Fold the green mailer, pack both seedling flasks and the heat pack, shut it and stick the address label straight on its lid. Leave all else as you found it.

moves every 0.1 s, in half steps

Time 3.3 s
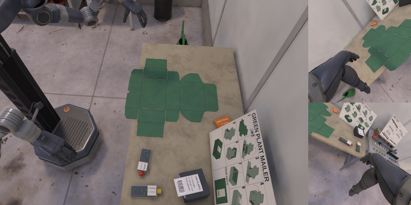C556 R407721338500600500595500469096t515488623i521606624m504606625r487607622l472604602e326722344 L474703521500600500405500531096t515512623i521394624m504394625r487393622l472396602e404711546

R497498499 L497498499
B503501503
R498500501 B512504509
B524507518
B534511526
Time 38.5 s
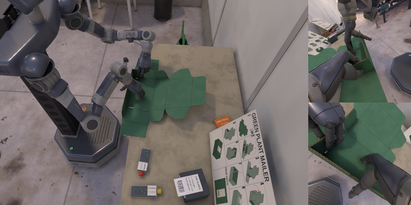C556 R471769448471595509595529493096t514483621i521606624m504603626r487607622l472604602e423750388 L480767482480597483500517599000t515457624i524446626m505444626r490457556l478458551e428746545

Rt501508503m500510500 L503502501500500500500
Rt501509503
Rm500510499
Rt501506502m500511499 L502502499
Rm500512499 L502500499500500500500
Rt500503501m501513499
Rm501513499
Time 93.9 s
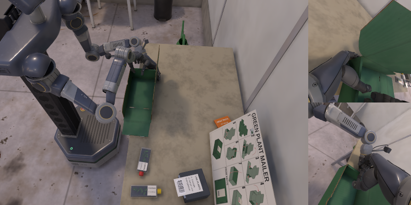C556 R475745476517598497519500598057t515511624i522583625m504583625r487583622l473586609e446720381 L497764475494528404412452491096t520510623i523395624m507394626r490460566l479461559e402763524

R506494431500552514500
R507494432501552516500
R509494431501552516500
R509492428500552514500
R508492429500552514500
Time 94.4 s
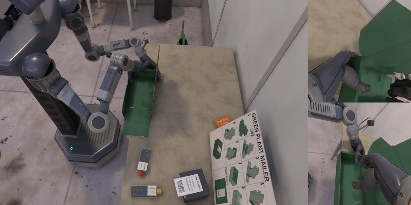C556 R477743456501600494564504577058t515510624i522584625m504583625r487584621l473586609e440723371 L497764475494528404412452491096t520510623i523395624m507394626r490460566l479461559e402763524

R508496429503550515500t500493500i499507500m500507500r500507500l499506499e476502468 L496498498498508497500
R510500426507544514500t500488500i499512500m500512500r500512500l499510498e464510462 L492482491498522497500
R511504420509540513500i500510500l500509498e454518461 L494474502499526498500t493498500
R510506418511538512500e449522464 L504484538t497500500
R508504419512536514500m500502500e449522467 L510492564505508497500t501503501
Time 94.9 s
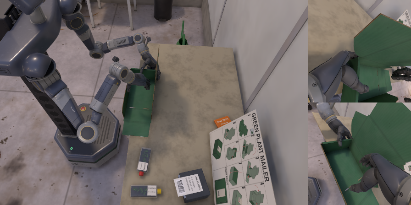C556 R479744436487599504589510545081t515499624i521595625m504594625r487595622l473596607e429727361 L497761477482527406412452503096t512508623i523395624m507394626r490460566l479461559e408761528

R507504418512538514500e450520473 L503488561517512493500t503504501
R508506419512538514500e453518477 L497484546532518490500
R508506419512538514500e455516480 L492482524544526490500
R510506423512532511500t500493500i500507500m500507500r500507500l499506497e461514485 L492482513549528491500e552464544
R514510435514524510500t500489499i500511499m500511500l499507496e467514491 L491482508551530489500
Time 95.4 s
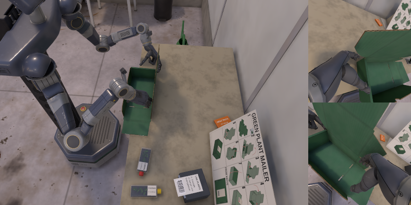C556 R482745414479595523597518514087t515496624i521598625m504597625r487598622l473597606e415732355 L496758488469556423409458506096t515512623i523395624m507394626r490460566l479461559e419755538

R517514447517516510500r500507500l499507496 L488482508550530488500
R520514455517510510500m500505500r500506500l499506497 L488482508550530488500
R521516459517506508500 L487484509550528488500
R521516459517506508500 L486484507550528488500
R521516459518506509500 L486484505550530488500
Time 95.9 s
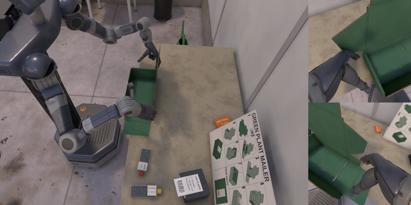C556 R487749402474588540596525508096t515488623i521606624m504607625r487607622l472604602e410735355 L493755492462587468408464513096t515512623i523395624m507394626r490460566l479461559e431745545

R521516459518506509500 L487486506551530489500
R515514468514504507500 L486488507551530489500e541454511
R507506486507502503500 L485488506550530488500e538454510
R501500497502502499500 L481482501534528482500e521460524
L478476489498526472500e480492535
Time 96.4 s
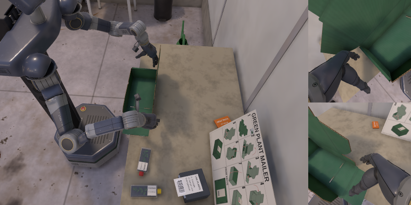C556 R491752396471581550595529508096t515488623i521606624m504607625r487607622l472605602e410736355 L490751495472594518408469524096t515512623i523395624m507394626r490460566l479461559e441733548

L476472475473530468500e450526529
L477476460470534470500e449540513
L483484439474538476500e471532496
L486496412484546487500e501522473
L491506395492550491500e524510457
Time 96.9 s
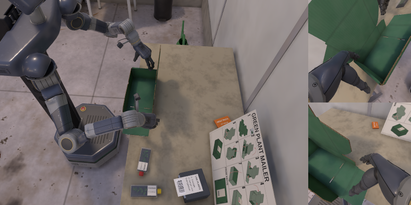C556 R490752396471582550595529508096t515488623i521606624m504607625r487607622l472605602e410736355 L486747481498600501419498558096t515512623i523395624m507394626r490460566l479461559e433740550

L498514390492548496500e533500456
L499532413493538497500e516506467
L498564458496520498500e480526482
L499588491e452544494
L499596503e443546495
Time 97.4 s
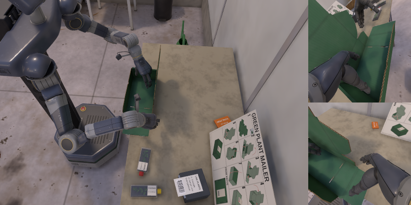C556 R490752396471582550595529508096t515488623i521606624m504607625r487607622l472605602e410736355 L486760462501600498438502578096t515512623i523395624m507394626r490460566l479461559e433745543

L498578504e452534494
L497540502e476516497
hold
hold
hold
hold
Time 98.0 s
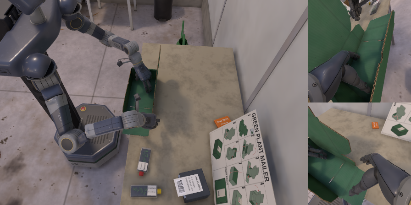C556 R490752396471582550595529508096t515488623i521606624m504607625r487607622l472605602e410736355 L485770463501600497438503578096t515512623i523395624m507394626r490460566l479461559e426749542

hold
L497496502
hold
hold
hold
L503516505
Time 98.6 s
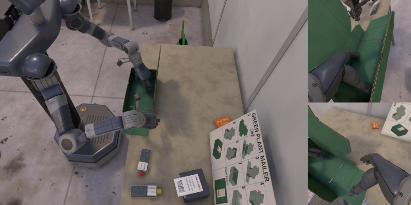C556 R490752396471582550595529508096t515488623i521606624m504607625r487607622l472605602e410736355 L485770463501600497438503578096t515512623i523395624m507394626r490460566l479461559e426749542

L505530507501502502500
L503532505
R498500504 L501526502504500502500
R500510522499500503500 L499526503
R504522541501498504500 Lm499499501
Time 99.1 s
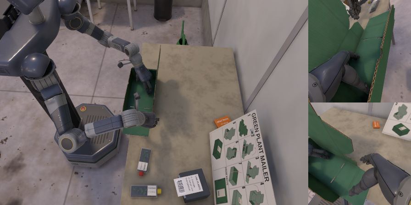C556 R490753399470581550595530508096t515488623i521606624m504607625r487607622l472605602e411736356 L486774463502600497438503579096t515513623i523395624m507395624r490460566l479461559e425750542

R504528548501498504500e508508512
R497524546501500504500 Lm498498501
R469512536501498504500 L498524504505500507500m498498502
R442502525499496506500 Lt499498501
R432498527499498503500 Lm498497502
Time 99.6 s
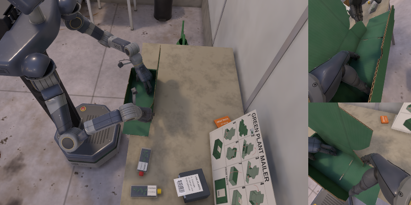C556 R482757409466580550594534510096t515488623i521609623m504607625r487607622l472605602e409740359 L486774463502600497438504579096t515514623i523395624m507395625r490460566l479461559e425750542

R434502538501502497500i500497501 Lt499497501
R447512536499510484500e430548528 Lm498497502
R463520530497516471500i500496501e413558547 Lm498496502
R477518520497518468500i500497501
R487516513496516473500 Lt499496501m497496501
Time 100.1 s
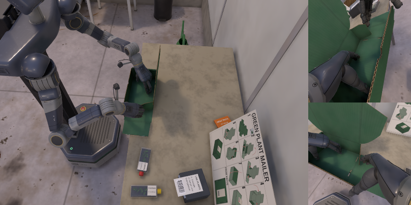C556 R472761416490585551599513497096t515487623i521606624m504607625r487607622l472605602e389754370 L486774463502600497438504579096t515513623i523395624m507394626r490460566l479461559e424751542

R491518508497514478500
R495518506499512477500t500507502i500494502m500497500r500497500l500498501
R515510497499508484500m500495500r500495500l501496502
R538504484t500508501i500493501m500493500r500493500l501495503 Lt500497501m498496500
R546504478t500501500l500493503
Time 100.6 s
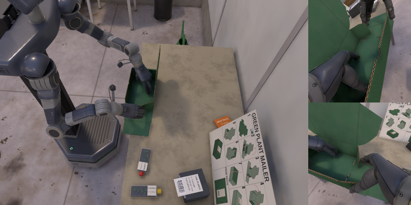C556 R476764415506587550599500489090t515494624i520598626m504600625r487601622l472600605e380761384 L486774463502600497439504579096t515512623i523395624m506393625r490460566l479461559e424751542

R545502484500500500500i501497499m500495500r500495500
R532500512i501497499m500495500r500495500l499500500 Lt500497501
R519500543t500508501i500499500m500499500r500496500l500497502
R509500556t501504501i500501501m500502500r500501500l500499501
R506502559t503499500i500502500m500503500r500504500l501500500
